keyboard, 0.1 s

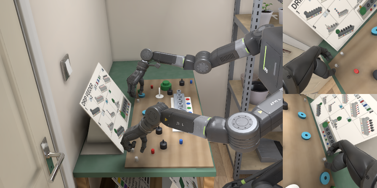R -75 783 1408, 0 100 -1, -75 0 -66, 30, tips 15 24 124, 24 68 126, 7 70 125, -10 40 66, -21 39 60. L -74 770 927, 0 100 0, 95 0 -32, 37, tips 15 -21 124, 24 -73 125, 6 -73 126, -10 -40 66, -22 -39 59. Base. Camera 843, -3 49 87, 100 7 0

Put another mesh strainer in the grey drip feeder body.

R> f8 x8 thumb 0 2 0 index 0 -2 0 middle 0 -2 0 L> x1
